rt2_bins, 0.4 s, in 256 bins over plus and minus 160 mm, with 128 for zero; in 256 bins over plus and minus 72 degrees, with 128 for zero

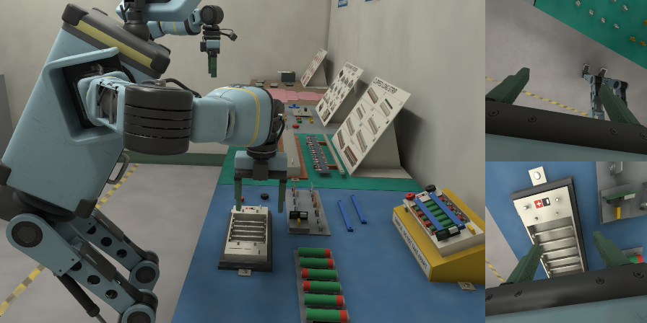R 398 -335 868, 0 0 -100, 97 -23 0, 83. L 365 446 1071, 0 0 -100, 0 -100 0, 110. Base. Camera 220 -1155 1257, 16 93 -32, 99 -16 2

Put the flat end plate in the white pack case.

0 181 182 129 128 128 128 206 128 128 128 128 128 128 0 128 128 128
